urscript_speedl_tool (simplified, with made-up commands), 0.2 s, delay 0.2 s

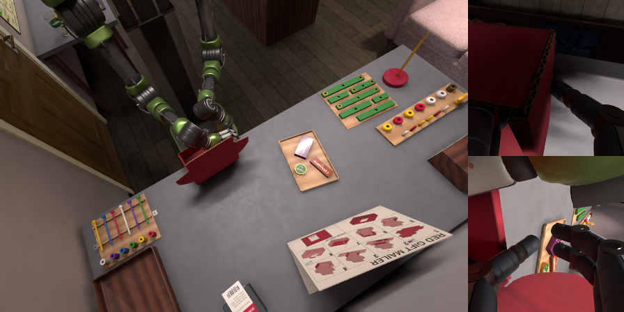R -102 920 503, 78 48 39, 35 -86 37, 12, tips 0 -15 145, 12 14 146, -12 14 147. L -152 1005 539, 0 94 -34, 86 17 47, 6, tips 0 12 144, 12 -12 145, -12 -11 146. Base. Camera 1813, -10 91 41, 99 11 0

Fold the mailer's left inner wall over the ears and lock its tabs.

right: speedl(in_tool([0.005, -0.028, 0.009, 0.00, 0.00, 0.00]), a=5)
right: rq_move(231)
right: set_thumb([0.000, 0.000, 0.000])
right: set_index([0.000, 0.000, 0.000])
right: set_middle([0.000, 0.000, 0.000])
left: speedl(in_tool([0.001, 0.000, -0.002, 0.00, 0.00, 0.00]), a=5)
left: rq_move(255)
left: set_thumb([0.000, 0.000, 0.000])
left: set_index([0.000, 0.000, 0.000])
left: set_middle([0.000, 0.001, 0.005])
set_base([0.000, 0.000, 0.00])
